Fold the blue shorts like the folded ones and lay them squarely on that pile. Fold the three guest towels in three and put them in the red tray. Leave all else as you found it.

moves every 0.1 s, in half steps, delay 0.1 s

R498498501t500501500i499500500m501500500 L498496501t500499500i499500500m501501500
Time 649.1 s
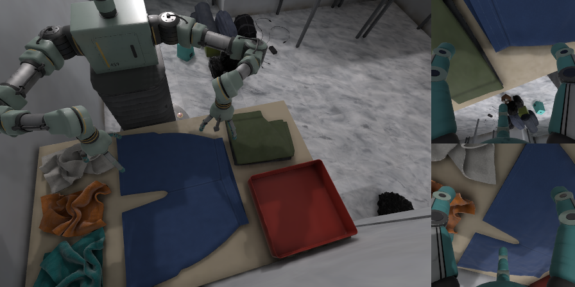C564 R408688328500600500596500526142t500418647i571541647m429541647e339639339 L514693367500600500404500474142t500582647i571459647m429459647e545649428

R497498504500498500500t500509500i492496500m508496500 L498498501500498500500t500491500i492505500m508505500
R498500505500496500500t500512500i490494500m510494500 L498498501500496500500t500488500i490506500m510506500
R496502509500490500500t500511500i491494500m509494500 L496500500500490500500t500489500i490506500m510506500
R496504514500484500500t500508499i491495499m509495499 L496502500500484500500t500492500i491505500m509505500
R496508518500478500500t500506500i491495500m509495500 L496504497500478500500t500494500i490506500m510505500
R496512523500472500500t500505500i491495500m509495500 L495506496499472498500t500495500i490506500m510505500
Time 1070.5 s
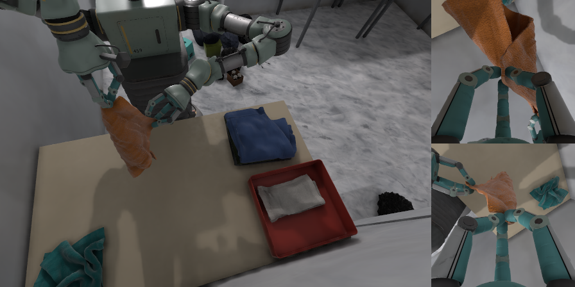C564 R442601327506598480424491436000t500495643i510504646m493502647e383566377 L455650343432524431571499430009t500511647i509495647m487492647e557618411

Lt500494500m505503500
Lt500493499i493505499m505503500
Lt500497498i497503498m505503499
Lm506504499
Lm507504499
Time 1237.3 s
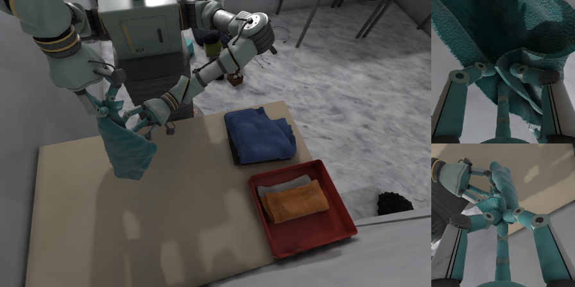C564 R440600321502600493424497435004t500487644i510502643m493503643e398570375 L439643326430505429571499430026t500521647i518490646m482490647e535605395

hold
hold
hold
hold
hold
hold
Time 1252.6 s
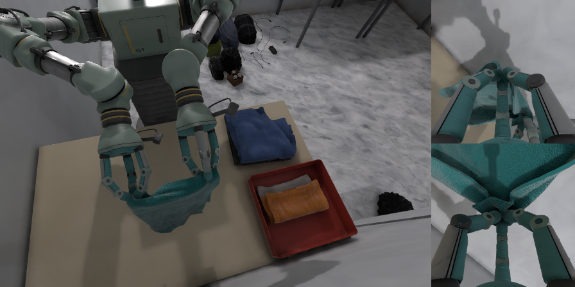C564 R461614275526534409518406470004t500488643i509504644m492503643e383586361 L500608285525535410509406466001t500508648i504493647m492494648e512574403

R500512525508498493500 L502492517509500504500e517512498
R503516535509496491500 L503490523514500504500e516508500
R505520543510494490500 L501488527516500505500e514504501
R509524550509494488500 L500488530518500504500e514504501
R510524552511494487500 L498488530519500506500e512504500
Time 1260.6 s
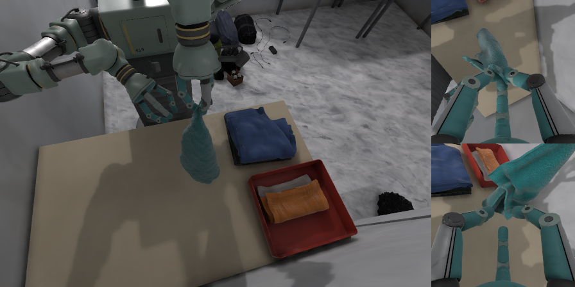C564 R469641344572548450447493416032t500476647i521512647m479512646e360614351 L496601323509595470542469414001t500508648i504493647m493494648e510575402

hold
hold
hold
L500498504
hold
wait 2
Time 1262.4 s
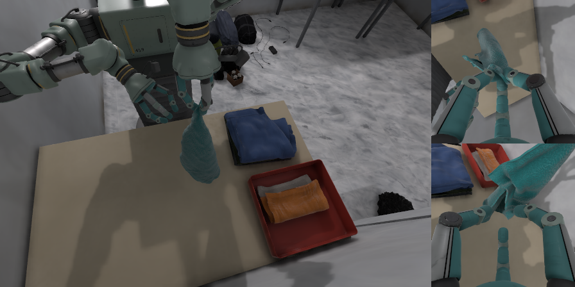C564 R469641344572548451446495416039t500472647i524514647m476514647e360615351 L496601323509595470542469415001t500508648i504493647m493494648e510575402

R496498505513506491500 L501500506499492503500e500512488
R496498505514506488500 L499498507498492501500
R496498505514508488500 L501498506499492503500
R496498505514508488500 L501498506501492502500
R496498505514508488500 L501498506501492502500
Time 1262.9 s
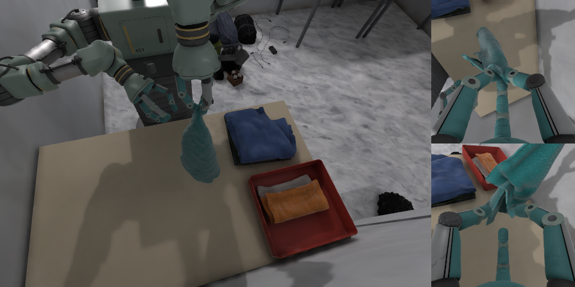C564 R468641345574547452442508419040t500472647i524514647m476514647e359618351 L496601323509595471548470417001t500508648i504493647m493494648e511577401

R495500503514508488500 L499498507498492501500
R495500503515508490500 L499498507498492501500
R494500506515508490500 L499498507498490501500
R494500506515508490500 L501498506501490502500
R496500505514508488500 L501498506501492502500
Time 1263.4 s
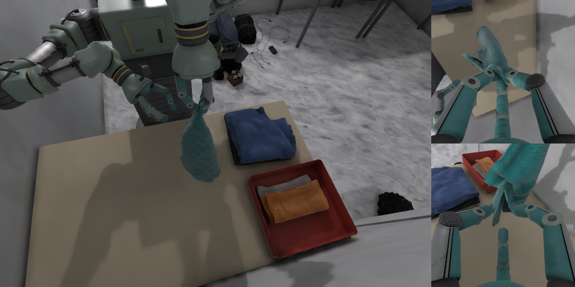C564 R467642345575546452438522425040t500472647i524514647m476514647e357622350 L496601324510595471554470421001t500508648i504493647m493494648e511576401

R496498505514508488500 L501498506499492503500
R496500505514506488500 L501498506499492503500
R496498505514506488500 L501498506499490503500
R496498505514508488500 L499500507501492502500
R495500503514508488500 L499500507500492500500
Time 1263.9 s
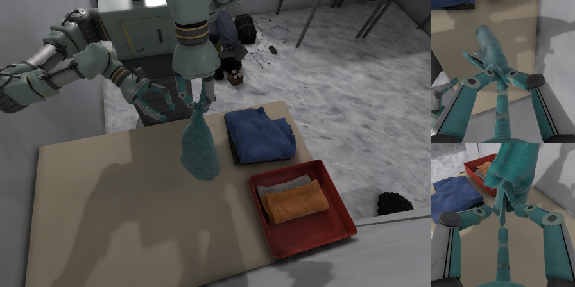C564 R466642346577544453437536431040t500472647i524514647m476514647e356626350 L496602325511595472559471425001t500508648i504493647m493494648e511576402

R495500503514508488500e494518501 L499500507498492501500
R496500505515508490500 L501498506498492501500
R497500506515508490500 L502498508499492503500
R496500505517506489500 L502498508501492502500
R495500503516506487500 L502498508501490502500
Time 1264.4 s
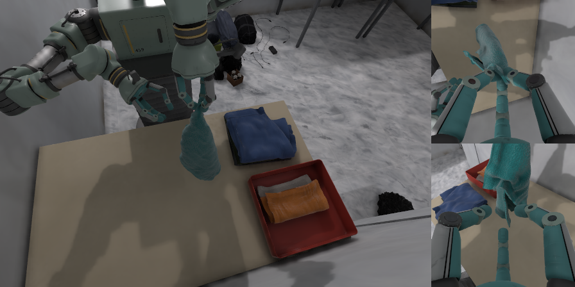C564 R464643346577543453437549440040t500472647i524514647m476514647e355630350 L496602325511595472564471429001t500508648i504493647m493494648e511575402

R495500503516508487500 L499498507499490503500
R496500505516508487500 L499498507499490503500e500508491
R496498505517508486500 L501498506498490501500
R496500505519508485500 L501498506498490501500
R495500503523510483500 L501500506499488503500e497510490
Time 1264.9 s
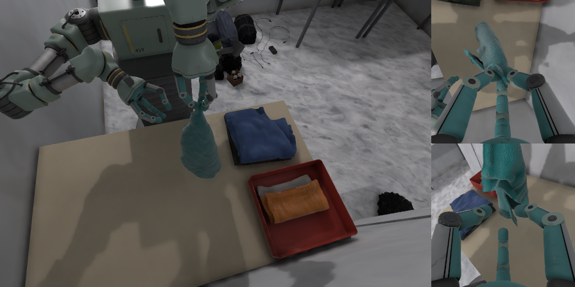C564 R463643346579541454440563451040t500472647i524514647m476514647e353635351 L496602326512595473570472434001t500508648i503493647m493494648e512575402

R495500503523510483500 L499498507499488503500
R495500503524510482500 L499500507499488503500
R496500505524508482500 L501498506499488503500
R496500505523508483500 L502498508499488503500
R497500504515506490500 L501498506
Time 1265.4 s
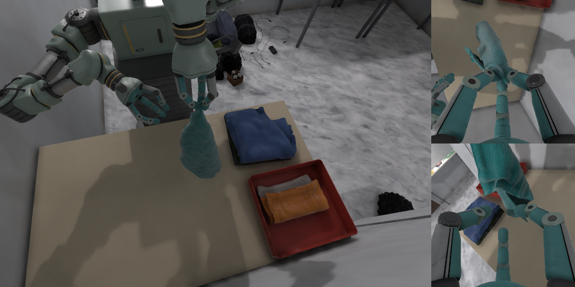C564 R462643346581538456446578469040t500472647i524514647m476514647e351641352 L496602327513596473576473441001t500508648i503493647m493494648e512575402

R499498503 L501498506500496500500
R499498503502500499500 L500498504
hold
hold
hold
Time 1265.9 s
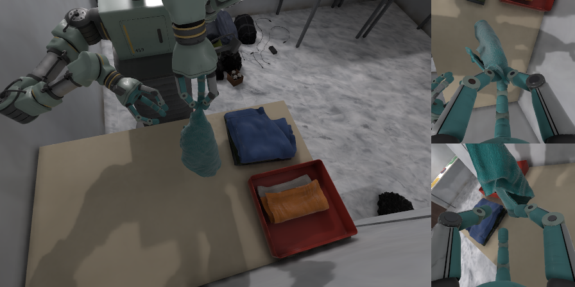C564 R462644346582537457449582474040t500472647i524514647m476514647e351644352 L496602327513596474578474443001t500508648i503493647m493494648e512575403

hold
R500498504508504493500 L501498506498494501500
R497498504517506489500 L501498506498490501500
R496500505523508483500 L502498508499488503500
R495500503524508482500 L499498507499488503500
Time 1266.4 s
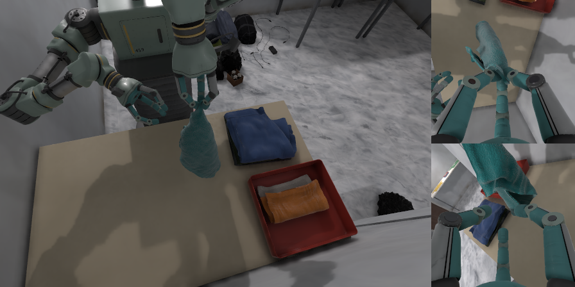C564 R461644346583536457452585480040t500472647i524514647m476514647e351645352 L496602327514596474580474446001t500508648i503493647m493494648e512575403

R495502503524510482500 L499498507499488503500
R496500502524510482500e492526507 L499500507499486503500
R497500504524510482500 L502500508499486503500
R497500504524508482500 L502500508499488503500
R498500505526508481500 L502498508499486503500
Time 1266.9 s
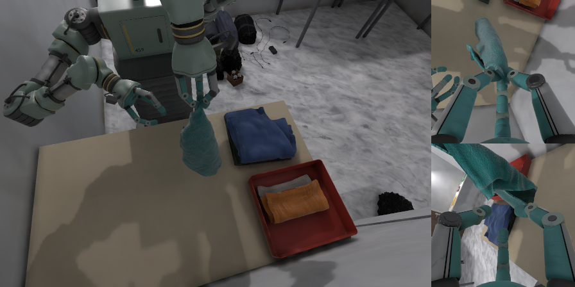C564 R460644346584533457464593500040t500472647i524514647m476514647e349651354 L496603328514596475585475454001t500508648i503493647m493494648e512574404

R499500503529508482500 L502498508499486503500
R499500503532510480500 L500498509498484501500
R498500501536510478500 L500500509498482501500
R499502503538508477500 L500500509499482503500
R499500503539508476500 L500498509499482503500
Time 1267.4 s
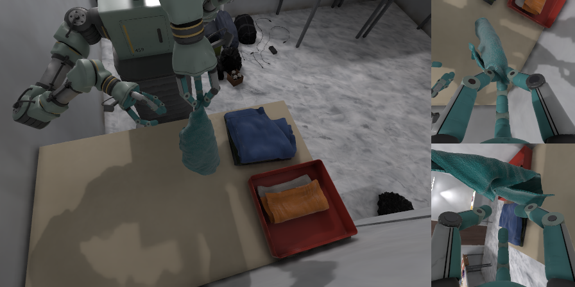C564 R460645346586530459480595526040t500472647i524514647m476514647e349659355 L496603329516596476591476465001t500508648i503493647m493494648e511573404

R501500502539508476500 L500498509499482503500e498508492
R501500502539508476500 L502498508497482504500e501510493
R501500502538508477500 L503500510497482504500e501508493
R499500503538510477500 L503500510497482504500
R499500503537510475500 L501500511499482503500
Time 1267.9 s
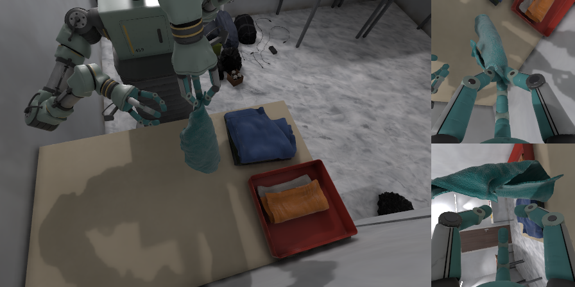C564 R460645346589525462499584554040t500472647i524514647m476514647e351669358 L496603330517596477595478478001t500508648i503493647m493494648e512573405

R500500504537510475500 L500500509499482503500
R501500502539508476500 L500500509499482503500
R501498502540506478500 L500498509498482501500
R503500501540504478500 L502498508498482501500
R503500501539504479500 L500498509497482504500
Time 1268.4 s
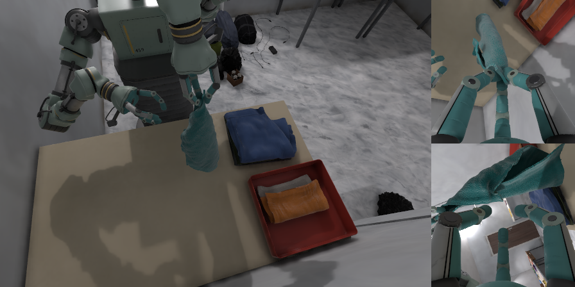C564 R459646346591520463517563576040t500472647i524514647m476514647e354679362 L496604332518596479598479492001t500508648i503493647m493494648e511572405

R503500501539504479500 L500500509497480504500
R504498500539504479500 L503500510497480504500
R504498500540504481500e520532516 L502500508498482501500
R504500500540506481500 L500498509499482503500
R504498500539506479500 L500500509499482503500e500506491
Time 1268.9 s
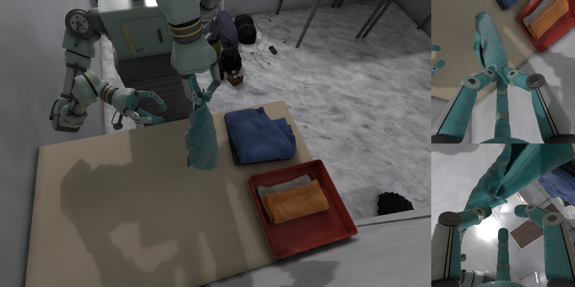C564 R460646346593516466526536589040t500472647i524514647m476514647e358687366 L497604333519596480598481505001t500508648i503493646m493494648e510571407

R506500499539504479500 L500500509497482504500e502510492
R505498497533504482500 L502500508498486501500e504512491
R504498498526504486500 L501498506498488501500e500508491
R503498501519502489500 L500498504498492501500
R501498502512502493500 L500498504498494501500
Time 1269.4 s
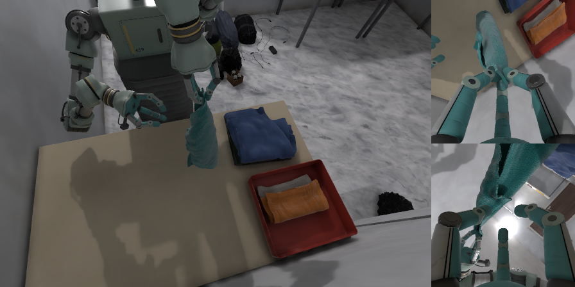C564 R461646345594512467533506594040t500472647i524514647m476514647e364694370 L497604334520596481597483517001t500508648i503493646m493494648e511571406

hold
R502498504502500499500 L500496504500498500500
hold
hold
L500498504
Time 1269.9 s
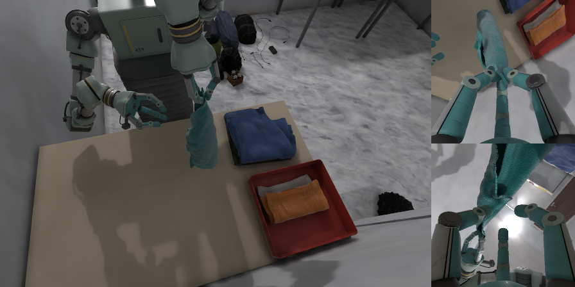C564 R461646345594511467533500594040t500472647i524514647m476514647e365696371 L497604334520596482597483520001t500508648i503493646m493494648e511571406

hold
hold
hold
hold
L502498504
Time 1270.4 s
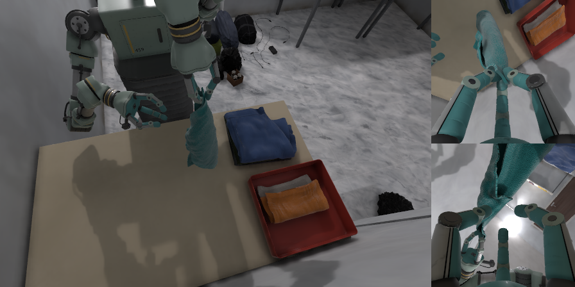C564 R461646345594511467533500594040t500472647i524514647m476514647e365696371 L497604334520596482597483520001t500508648i503493646m493494648e511571406

hold
hold
hold
hold
hold
hold
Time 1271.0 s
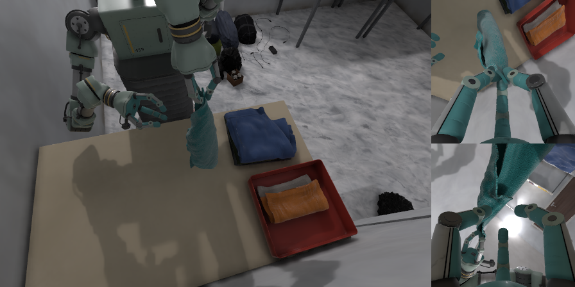C564 R461646345594511467533500594040t500472647i524514647m476514647e365696371 L497604334520596482597483520001t500508648i503493646m493494648e511571406

hold
hold
hold
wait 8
L500498504
Re496496505 Le505500493
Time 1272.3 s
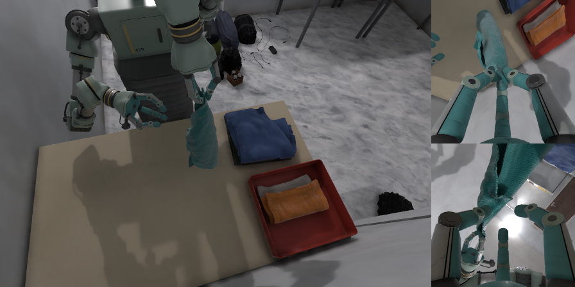C564 R461646345594511467533500594040t500472647i524514647m476514647e365696371 L497604334520596482597483520001t500508648i503493646m493494648e511571406

Re494494510 Le510496493
Re493494517 Le512490493
Re494494522 L502500504e514486492
R501500502e491492525 Le517482493
Re491488530 Le519480492
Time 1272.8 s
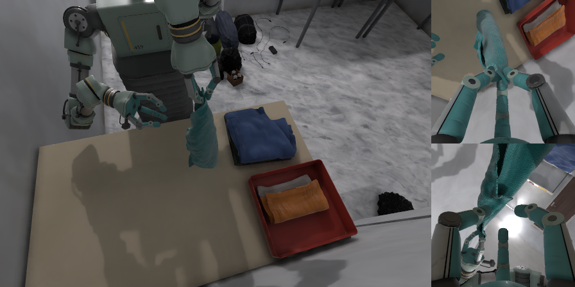C564 R461646345594511467533500594040t500472647i524514647m476514647e364694373 L497605334520596482597483520001t500508648i503493646m493494648e514569406

Re490486533 Le520478491
Re490484535 Le522476490
Re489480538 Le521474489
Re489478538 Le521472489
Re489476538 Le520474487
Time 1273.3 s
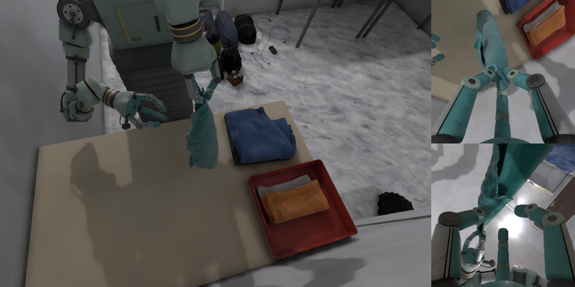C564 R461646345594511467533500594040t500472647i524514647m476514647e362691380 L497605334520596482597483520001t500508648i503493646m493494648e519563406

Re489474538 Le518474488
Re489472538 Le517474486
R499498503e488470536 Le516474487
Re490468535 L499498503e516474487
Re489466534 Le516476487
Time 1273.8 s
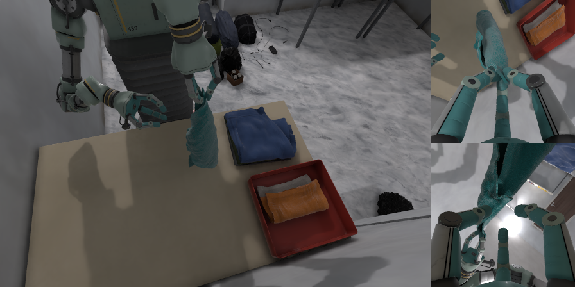C564 R461646345594511467533500594040t500472647i524514647m476514647e359685389 L497605334520596482597483520001t500508648i503493646m493494648e523556404

Re490464533 Le515476485
Re489462531 Le513476486
Re490462528 Le513478486
Re492466523 Le509480488
Re493470517 Le508486489
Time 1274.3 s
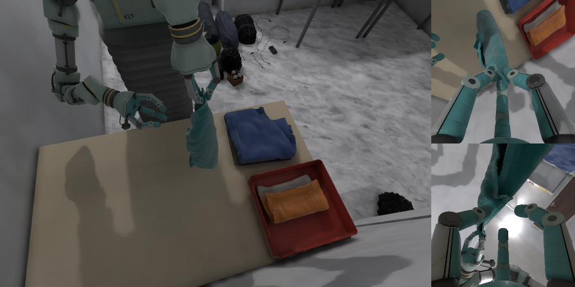C564 R461646345594511467533500594040t500472647i524514647m476514647e356677396 L497605334520596482597483520001t500508648i503493646m493494648e527549402

R499496503e497476511 L500496504e506490490
Re497480506 Le504492491
hold
Re500490500 Le499498494
hold
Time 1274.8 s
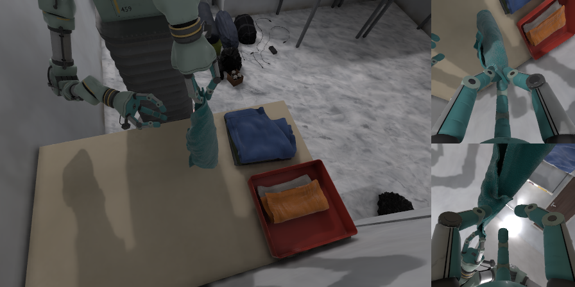C564 R461646345594511467533500594040t500472647i524514647m476514647e355672400 L497605334520596482597483520001t500508648i503493646m493494648e529546401

hold
hold
hold
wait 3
L499496503500498500500
L499496503501494502500
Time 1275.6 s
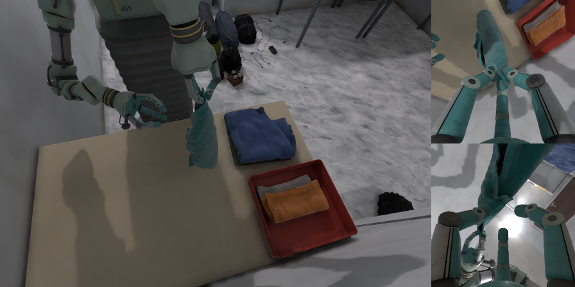C564 R461646345594511467533500594040t500472647i524514647m476514647e355672400 L497605334520596482597483520001t500508648i503493646m493494648e529545401

L501496502499490503500
L501496502499484503500
L499496503500478504500
L499496503500472504500
L499496503499468507500
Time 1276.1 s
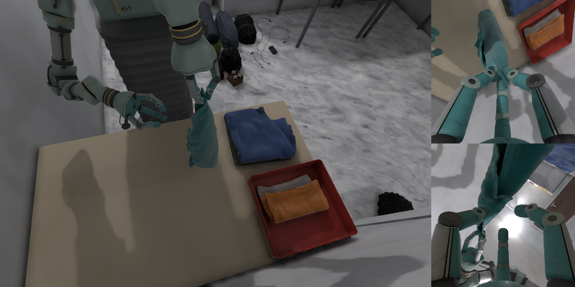C564 R461646345594511467533500594040t500472647i524514647m476514647e355672400 L497605334520597484594486531001t500508648i503493646m493494648e527545401

L499496503499468507500
L499496503499468507500
R502496504 L501496502500468504500
L501494502501466506500
L502496504501466506500
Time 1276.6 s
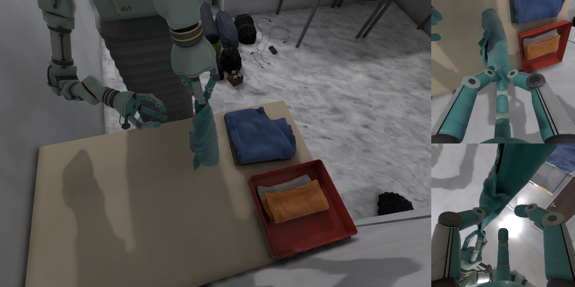C564 R461646345594511467533500594040t500472647i524514647m476514647e355672400 L497605334519598489584490553001t500508648i503493646m493494648e525543400

L501496502499468507500
L499496503498468505500
L499496503498468505500
L500496504500466504500e494508489
L502496504500466504500
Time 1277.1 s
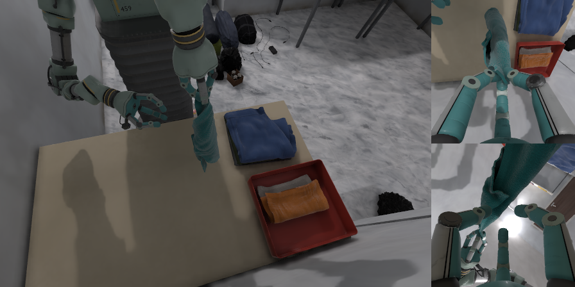C564 R461646345594511467533500594040t500472647i524514647m476514647e355672400 L497604334516598494568494573001t500508648i503493646m493494648e522541400

L501496502500466504500e500516487
L501498502499468503500
L499498503499468503500e497514490
L500496504497468504500
L500496504498466505500e500512491
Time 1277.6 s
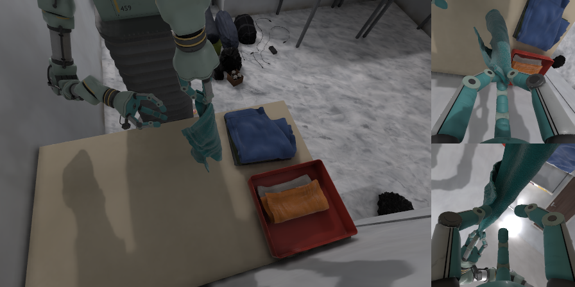C564 R461646345594511467533500594040t500472647i524514647m476514647e355672400 L497604334515599497547495588001t500508648i503493646m493494648e522543398

L502496504498466505500
L501496502500468504500e499514489
L501498502500468504500
L499498503500468504500e501518490
L500498504499466503500
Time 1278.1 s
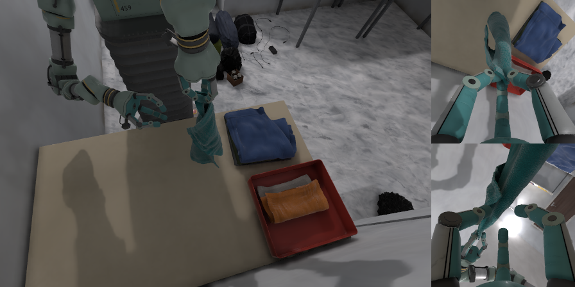C564 R461646345594511467533500594040t500472647i524514647m476514647e355672400 L497604334511599500524497597001t500508648i503493646m493494648e522544398

L500496504499466503500e502516492
L502496504499466503500
L502496504497466504500e502512492
L502498504498468501500
L499496503498468501500e499510494
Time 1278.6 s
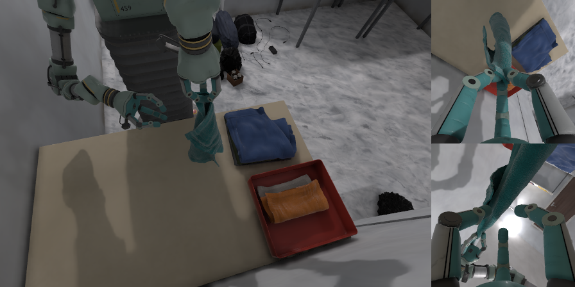C564 R461646345594511467533500594040t500472647i524514647m476514647e355672400 L497604334508600502497498600001t500508648i503493646m493494648e523546397

L499496503499468503500
L499496503499466503500
L502498504499466503500e500508496
L500498504499466503500
L500498504497468504500e505516493
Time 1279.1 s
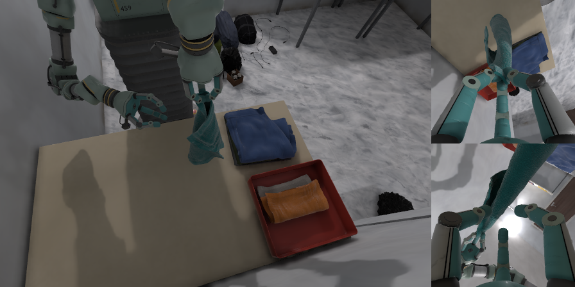C564 R461646345594511467533500594040t500472647i524514647m476514647e355672400 L497604334506600503472498596001t500508648i503493646m493494648e523546397

L499498503498468501500
L501498502498472501500
L501496502498478501500e501510493
L500496504499484503500
L500498504499490503500e507516492
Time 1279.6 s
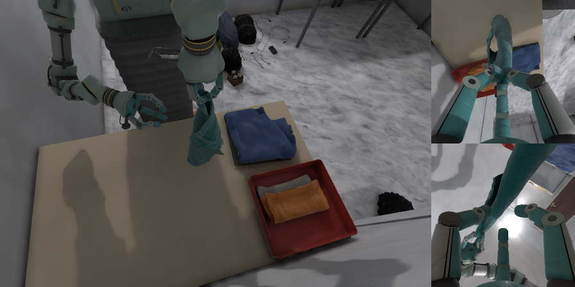C564 R461646345594511467533500594040t500472647i524514647m476514647e355672400 L497604334504600503452499588000t500508648i503493646m493494648e524547397

L500496504500494500500
hold
hold
hold
hold
hold
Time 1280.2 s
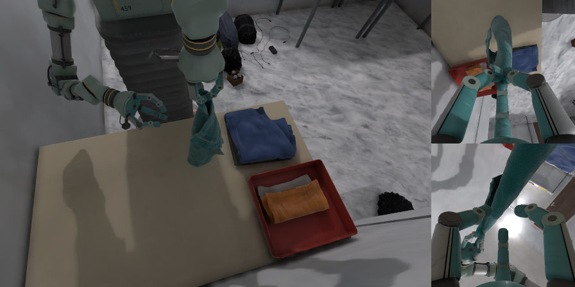C564 R461646345594511467533500594040t500472647i524514647m476514647e355672400 L497604334504600504449499586000t500508648i503493646m493494648e525548396

hold
hold
hold
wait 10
R500500500t500505500i496498500m504497500
R501502497
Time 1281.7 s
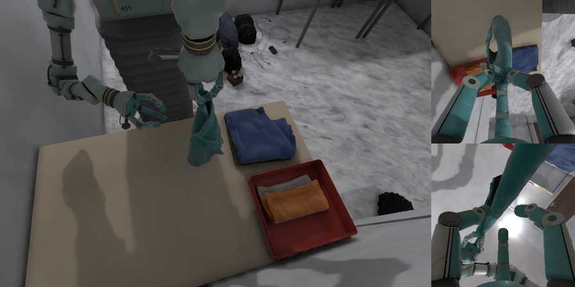C564 R461646345594511467533500594040t500472647i524514647m476514647e355672400 L497604334504600504449499586000t500508648i503493646m493494648e525548396

R502506492500498500500t500502500i498499500m502499500
R505510488500496500500t500505498i492496497m507496497
R508516482t500501500i499499500m501500500
R511520478499496498500t500505499i494497498m505497498
R513522477499494498500t500507498i492495497m508495497
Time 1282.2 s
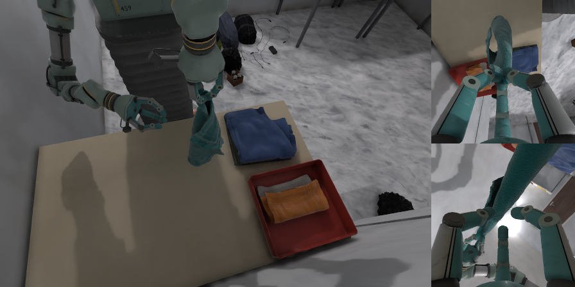C564 R462648342594511468532500595027t500478646i518511645m482511645e355671399 L497604334504600504449499586000t500508648i503493646m493494648e525548396

R513520477499494498500t500499501i502501501m499501501
R514520476500494500500
R514520476500494500500
R517518477500492500500
R517518477499494498500t500499500 L502498504
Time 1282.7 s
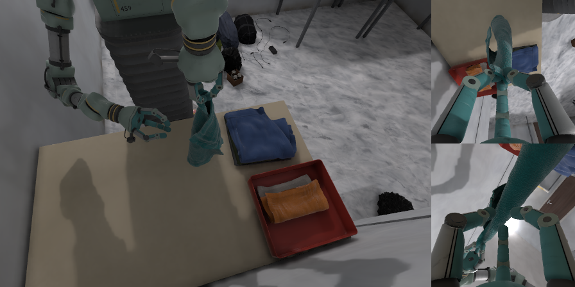C564 R465654337596510473527500596028t500478647i519511646m481511646e356669394 L497604334504600504449499586000t500508648i503493646m493494648e525548396

R518516479499494498500
R519518481499494498500
R520514478500492500500
R520514478500492500500
R523514479500492500500
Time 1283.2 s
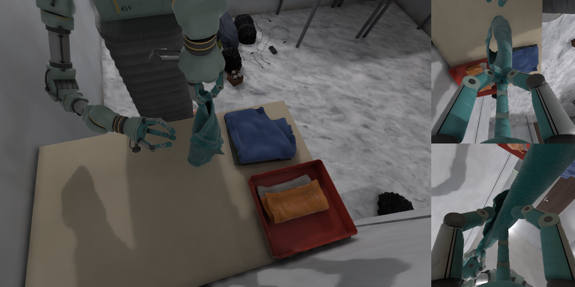C564 R469658331597509478522500598030t500477647i520512647m481512646e359667389 L497604334504600504449499586000t500508648i503493646m493494648e525548396

R525514479500492500500
R530514479500490500500
R532512480500490500500
R533512482498490501500
R533508485498492501500
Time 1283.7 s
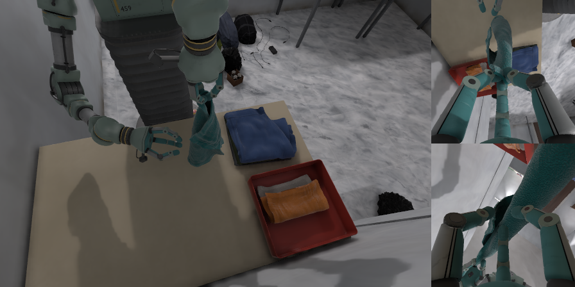C564 R475662327598508484516500599030t500477647i520512647m481512646e367665384 L497604334504600504449499586000t500508648i503493646m493494648e525548396

R533506489500492500500
R534504495500490500500
R534500500500490500500
R537498505500492500500
R535498506500492500500
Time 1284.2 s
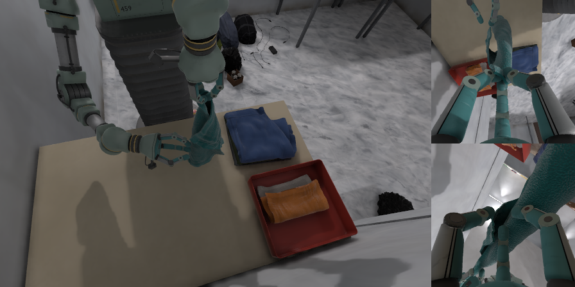C564 R483664324599508493507500600030t500477647i520512647m481512646e376663379 L497604334504600504449499586000t500508648i503493646m493494648e525548397

R535496510
R526490515498496501500
R520484523
R509476525500498500500
R503472521
